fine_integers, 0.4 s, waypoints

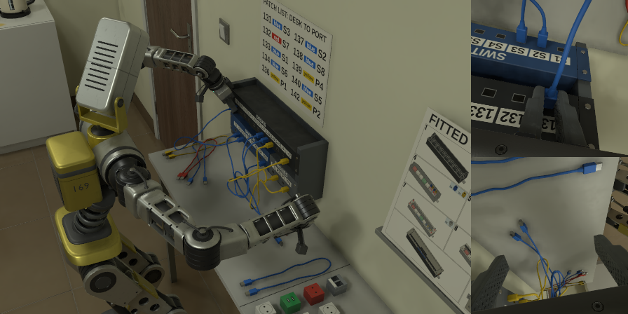R 414 -389 186, 1 53 -85, -100 3 0, 100. L 544 182 282, 50 -1 -87, 3 100 1, 14. Base. Camera -208 -1341 1245, 37 73 -57, 89 -45 0
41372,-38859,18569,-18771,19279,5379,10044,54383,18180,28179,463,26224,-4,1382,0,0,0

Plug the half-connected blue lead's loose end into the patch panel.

41357,-38870,18574,-18770,19277,5377,10044,54376,18185,28374,449,26145,-54,2882,-15,2,1
